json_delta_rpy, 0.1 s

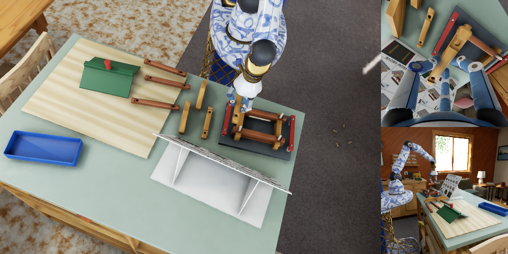R 498 -52 180, 0 -4 -100, 19 98 -4, 22, tips 0 -18 150, 16 12 148, -16 12 148. Base. Camera 1101 -265 1022, -51 5 -86, -3 100 7

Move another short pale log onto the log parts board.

{"arm": {"position": {"x": -1.7, "y": -23.2, "z": -4.1}, "grip": 0.05}}
